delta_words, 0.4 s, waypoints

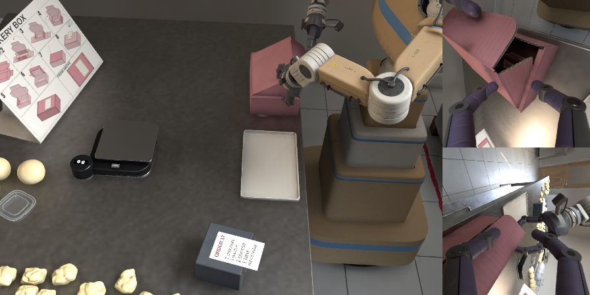R 283 951 1287, -19 47 -86, -18 -88 -44, 47, tips 0 -32 146, 0 31 147. L 200 1002 1214, -13 76 63, 22 64 -73, 50, tips 0 31 146, 0 -36 147. Base. Camera 1114, 1 72 69, 100 -2 0

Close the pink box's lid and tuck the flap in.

R left 2 tipaway 0 open 1t500501500i500500500 L down 1 tipaway 0 close 17t500499500i500509498 B500500500
